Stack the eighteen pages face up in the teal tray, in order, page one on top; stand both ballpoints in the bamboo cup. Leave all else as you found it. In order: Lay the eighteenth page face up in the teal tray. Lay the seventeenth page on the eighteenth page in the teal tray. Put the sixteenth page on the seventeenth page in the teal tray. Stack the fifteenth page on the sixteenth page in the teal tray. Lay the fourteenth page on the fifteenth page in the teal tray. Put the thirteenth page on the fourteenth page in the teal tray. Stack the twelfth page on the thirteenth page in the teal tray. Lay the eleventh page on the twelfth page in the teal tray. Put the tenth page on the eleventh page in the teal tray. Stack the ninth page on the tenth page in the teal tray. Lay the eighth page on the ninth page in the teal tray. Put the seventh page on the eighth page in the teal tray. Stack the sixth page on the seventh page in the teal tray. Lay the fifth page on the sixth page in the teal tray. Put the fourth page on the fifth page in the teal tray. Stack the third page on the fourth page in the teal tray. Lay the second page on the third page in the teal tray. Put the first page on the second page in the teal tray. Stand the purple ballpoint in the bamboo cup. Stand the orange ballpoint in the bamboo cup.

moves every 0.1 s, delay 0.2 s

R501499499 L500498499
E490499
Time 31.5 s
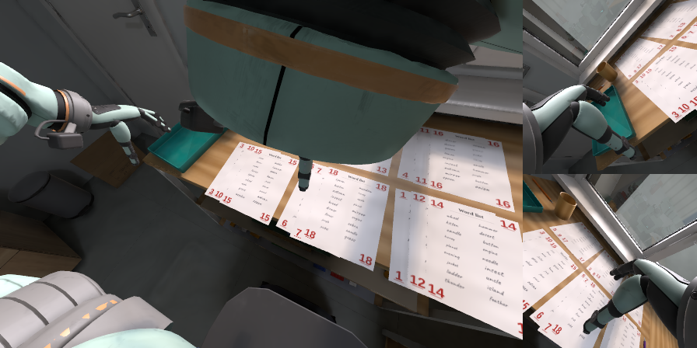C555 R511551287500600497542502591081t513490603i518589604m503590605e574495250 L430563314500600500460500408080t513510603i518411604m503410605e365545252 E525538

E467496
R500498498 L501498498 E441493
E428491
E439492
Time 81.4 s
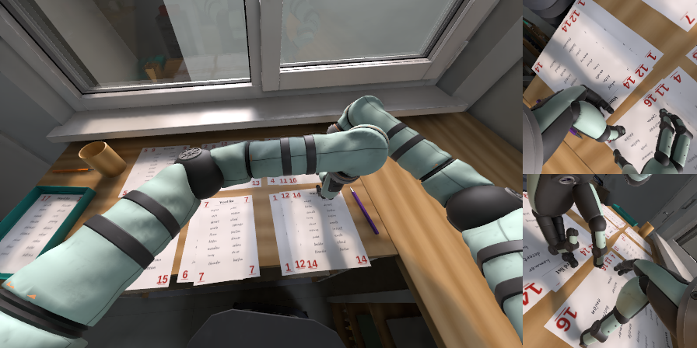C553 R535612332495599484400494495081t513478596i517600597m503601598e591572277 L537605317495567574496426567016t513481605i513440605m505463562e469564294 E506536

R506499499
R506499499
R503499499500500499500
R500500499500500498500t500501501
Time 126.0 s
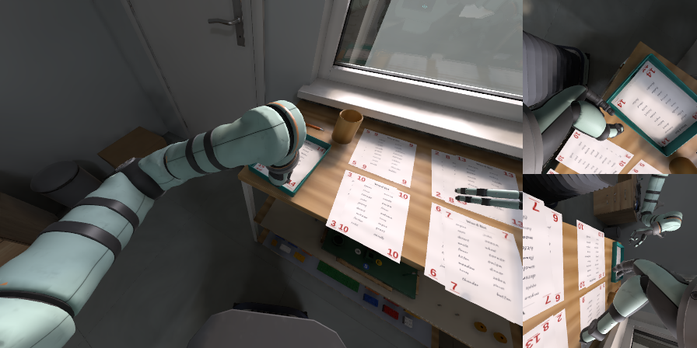C553 R613582291506582557401500511081t513480599i518598600m503599600e631568197 L516585316555553564534415541010t512477604i513444605m506463563e437572298 E506536

L499487499
hold
hold
hold
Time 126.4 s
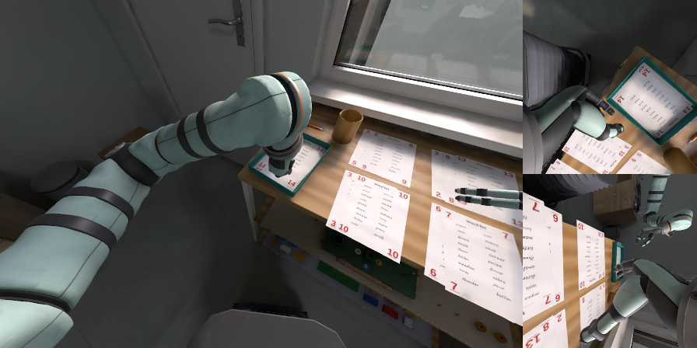C553 R613582291506582557401500511081t513480599i518598600m503599600e631568197 L516577316555553564534415541010t512477604i513444605m506463563e438564300 E506536

hold
B500499499
B502493492
B505482478
B508468462
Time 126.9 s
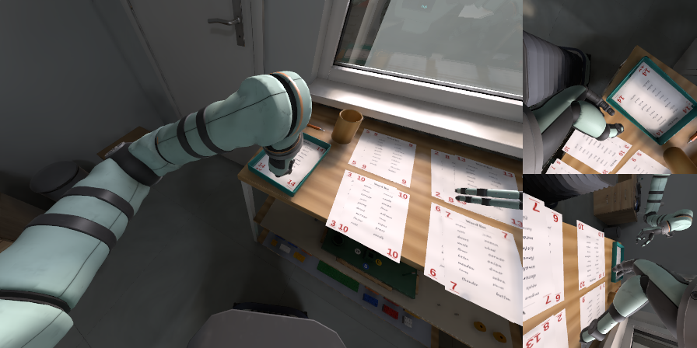C553 R613582291506582557401500511081t513480599i518598600m503599600e631568197 L516577316555553564534415541010t512477604i513444605m506463563e438564300 E506536

L506499500 B511457449
B513449439
B513444433
B513442432
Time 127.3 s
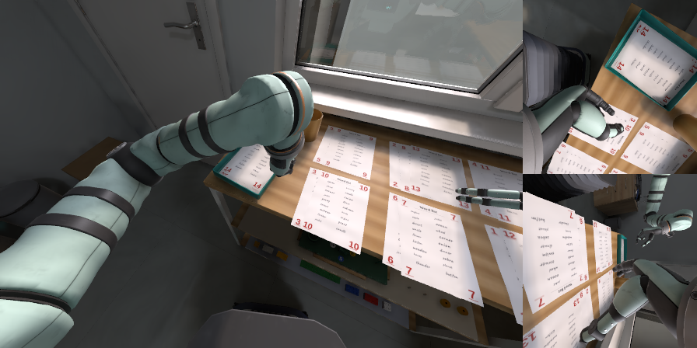C553 R613582291507582557401500511081t513480599i518598600m503599600e629568199 L517577316555553564534415541010t512477604i513444605m506463563e434564298 E506536

B513444434
B512450440
B510459450
B507470463
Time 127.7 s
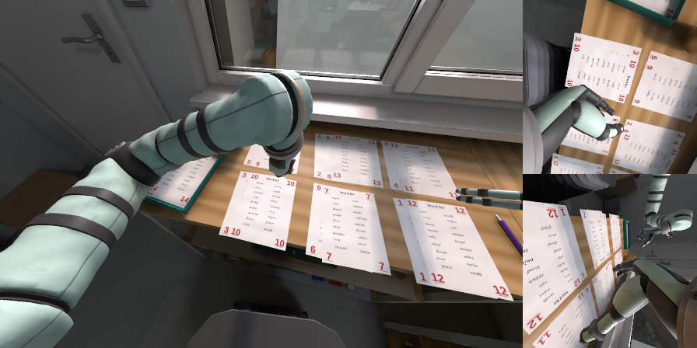C553 R612583290506582557401500511081t513480599i518598600m503599600e627568199 L516577316555553564535416541010t512477604i513444605m506463563e432564298 E506536

B505482478
hold
hold
hold
